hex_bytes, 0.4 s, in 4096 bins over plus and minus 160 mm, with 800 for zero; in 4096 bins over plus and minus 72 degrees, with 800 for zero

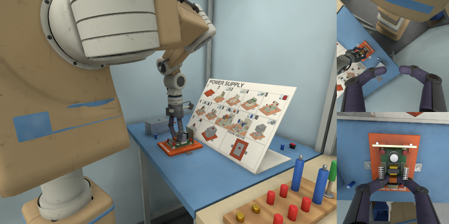R 23 304 690, 0 100 0, 44 0 -90, 13, tips 0 -15 146, 0 15 146. L -223 -29 696, 0 100 0, -98 0 18, 25, tips 0 21 130, 0 -20 130. Base. Camera 350, -1 27 96, 100 3 0

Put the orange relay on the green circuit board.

8008067E7800800800DCB8007788238008CB840800800800800800800CE8800800800800800800800800800
